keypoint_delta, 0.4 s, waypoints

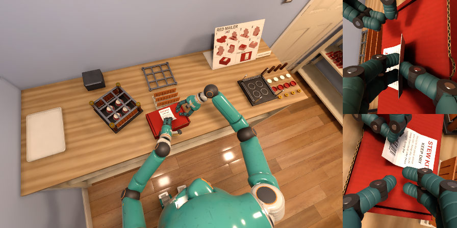R 122 846 391, -57 81 -14, -60 -29 75, 7, tips 0 -13 146, 12 11 147, -12 11 147. L 62 864 336, 18 53 83, 25 79 -56, 0, tips 0 7 144, 12 -6 146, -12 -5 146. Base. Camera 974, 8 91 40, 100 -8 0

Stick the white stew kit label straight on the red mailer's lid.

R480493522502498491504501482t500500500i500500500m500500500 L495495510511521480509525484t500488494i500511495m500511495 B500500500
